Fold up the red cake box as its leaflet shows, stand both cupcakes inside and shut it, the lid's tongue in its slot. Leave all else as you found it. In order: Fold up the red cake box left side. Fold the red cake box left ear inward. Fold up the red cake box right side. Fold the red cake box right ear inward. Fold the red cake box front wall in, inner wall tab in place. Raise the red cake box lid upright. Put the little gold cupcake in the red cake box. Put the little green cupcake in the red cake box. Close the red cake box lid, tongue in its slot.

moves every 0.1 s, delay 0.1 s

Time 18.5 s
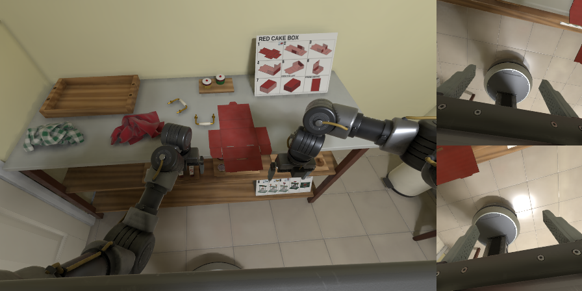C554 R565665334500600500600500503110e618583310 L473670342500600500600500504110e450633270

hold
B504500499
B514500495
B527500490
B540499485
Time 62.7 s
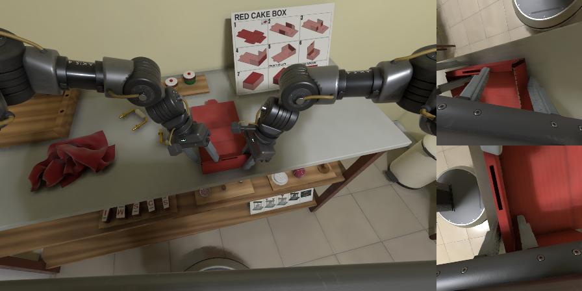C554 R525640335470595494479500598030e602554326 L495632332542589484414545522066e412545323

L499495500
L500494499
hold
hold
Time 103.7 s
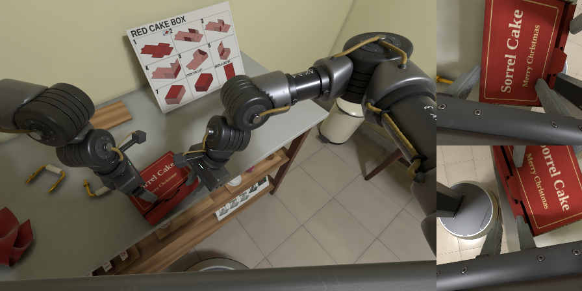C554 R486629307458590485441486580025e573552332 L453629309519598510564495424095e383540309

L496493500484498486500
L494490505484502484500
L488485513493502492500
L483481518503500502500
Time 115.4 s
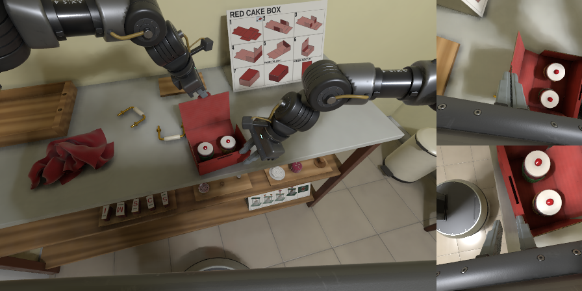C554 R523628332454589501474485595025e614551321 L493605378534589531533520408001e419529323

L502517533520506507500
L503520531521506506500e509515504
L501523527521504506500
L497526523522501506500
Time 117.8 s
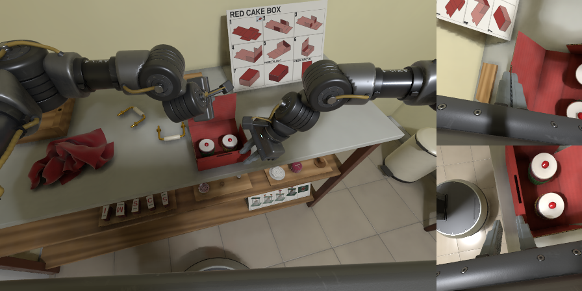C554 R523628332454589501474485595026e613551321 L498605376524563573517572432001e419551325

L496507517489500497500
hold
L500500501
hold
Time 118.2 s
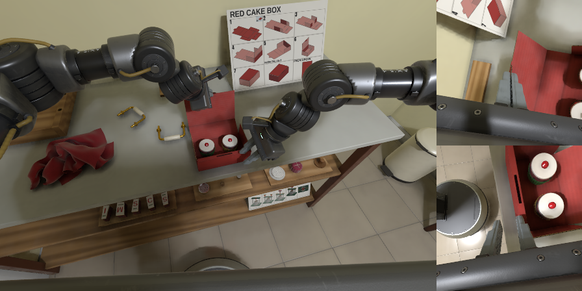C554 R523628332454589501474485595025e614551321 L497606380526570567519564426001e418551325

hold
L500500500500499500540
L500500500500499500540
L500500500500500500540
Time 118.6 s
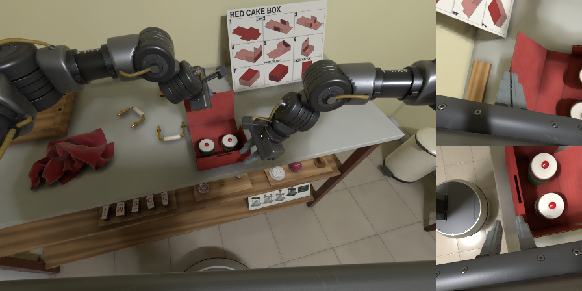C554 R523628332454589501474485595025e614551321 L497606380526569567520564426008e418551325

L500500500500500500540
L500501501500500500540
L500500501500500500540
L500500500500500500537
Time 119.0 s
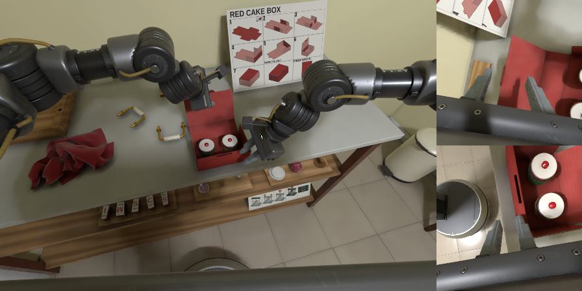C554 R523628332454589501474485595025e614551321 L497606380526569567520564426065e417552325

hold
hold
hold
L499499499
L497495495
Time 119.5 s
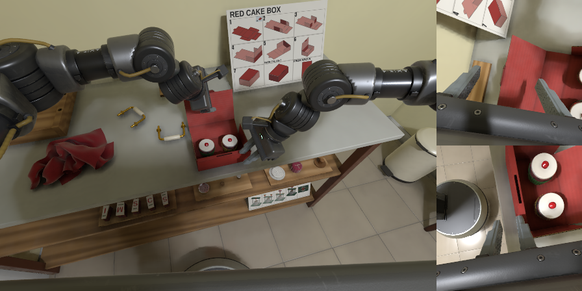C554 R523628332454589501474485595025e614551321 L497606380526569567520564426095e417552325

L497488494495498499500
L499480497486495498500
L502477505476493496500e520467504
L504478515470492494500e526462503
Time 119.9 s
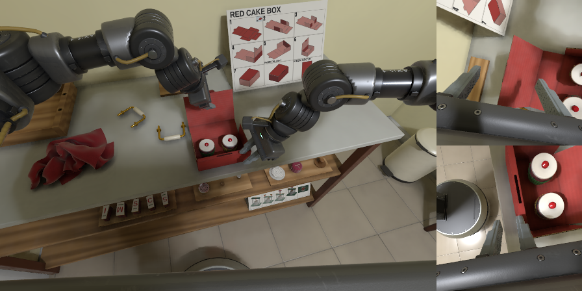C554 R523628332454589501474485595025e614551321 L497601378525576560524555420095e419547325

L501484525473494493500e526471502
L496492533481498492500e522486502
L491501537489501492500e519497502
L489504539492503492500
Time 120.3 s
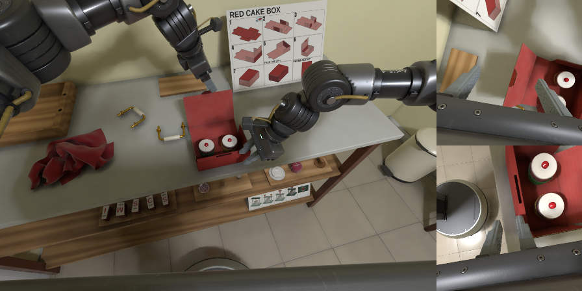C554 R523629332454589501474485595026e613552321 L496596388530589534533523408095e428537326

L491503532495503494500
L496501518
hold
hold
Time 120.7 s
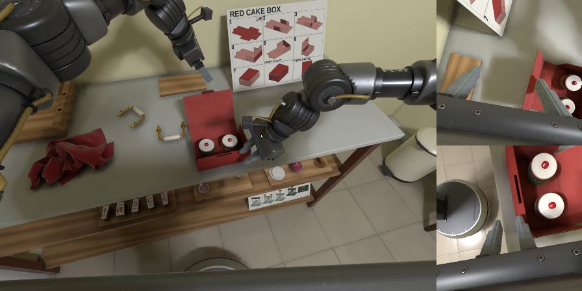C554 R523628332454589501474485595025e613551321 L494596398538589527531515406095e437536326

hold
hold
hold
R501504499 L497523510499500499500
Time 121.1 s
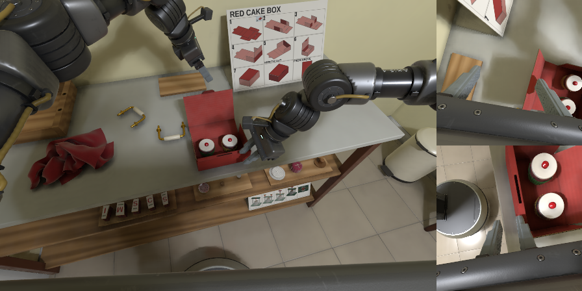C554 R523628332454589501474485595025e614551321 L493596399537589527531516406095e437536326

R501505499 L494545518498500499500
R500506500 L496549514498501500500e529525500
L501534502498501500500e508515501
R501506499 L506513483498501500500e477506501
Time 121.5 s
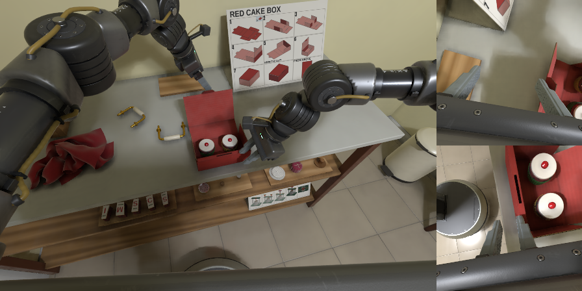C554 R523628332454589501474485595025e613552321 L492612402538589524530513406095e446544326

L508498468497501500500
L510491464496502501500
L512496465492503503500
L513501468490504504500
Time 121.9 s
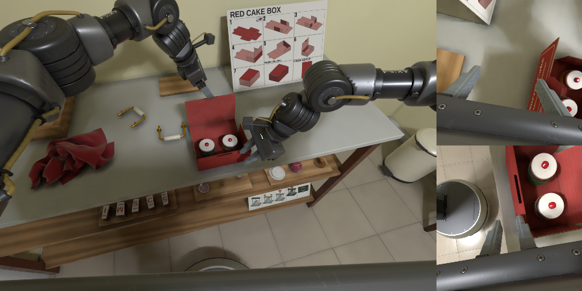C554 R523628333454589502474485595025e614552321 L496611390537591518528508404095e436544327

L513504469489504504500
L512507470489504504500
L511511472489504503500e518497499
L511515473488504503500e520496500
